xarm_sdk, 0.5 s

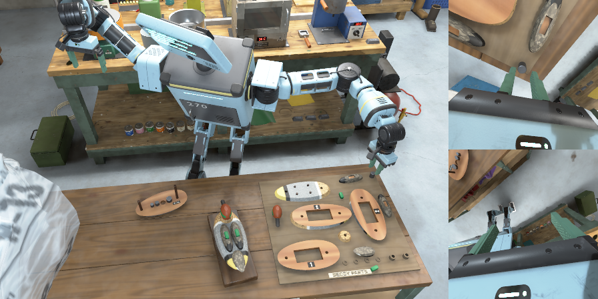R 308 -392 444, 0 0 -100, 0 -100 0, 110. L 192 745 62, 0 0 -100, -79 -61 1, 31. Base. Camera 1264 416 1221, -65 -19 -74, -27 96 -1
right.set_servo_cartesian([307.8, -392.3, 444.2, -180.0, 0.1, 0.1])
right.set_gripper_position(850)
left.set_servo_cartesian([192.2, 745.1, 62.2, 179.7, -0.1, -52.5])
left.set_gripper_position(239)
base.move(0.0, 0.0, 0.0)

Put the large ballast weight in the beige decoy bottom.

right.set_servo_cartesian([307.8, -392.1, 444.4, -180.0, 0.1, 0.1])
left.set_servo_cartesian([193.6, 747.2, 34.2, 180.2, 0.3, -52.1])
